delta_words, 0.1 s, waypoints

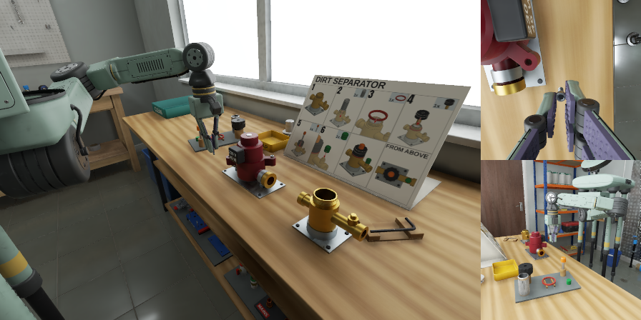R -107 275 666, 1 100 0, -89 1 -46, 9. Base. Camera 390, -3 45 89, 100 7 0

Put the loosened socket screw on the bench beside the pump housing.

R left 3 down 53 near 2 cw 6 tipleft 1 close 2 B500500500
